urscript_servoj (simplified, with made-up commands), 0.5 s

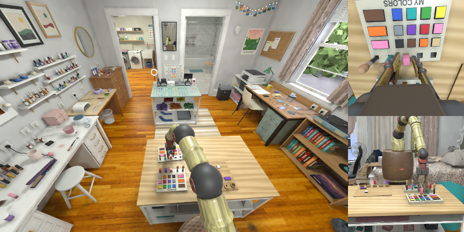R joints -3 54 25 65 0 37 10, 722 31 67, -1 -1 -100, -12 -99 1, 35. Torso joints 387. Base. Camera 67 170 1091, 76 -20 -62, -25 -97 0
servoj([-0.0455, 0.9342, 0.4293, 1.1387, -0.0083, 0.6412, 0.1746])
rq_move(187)
set_torso([0.387])
set_base([0.000, 0.000, 0.0000])

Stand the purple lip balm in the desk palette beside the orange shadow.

servoj([-0.0444, 0.8772, 0.4288, 1.1744, -0.0090, 0.6608, 0.1738])
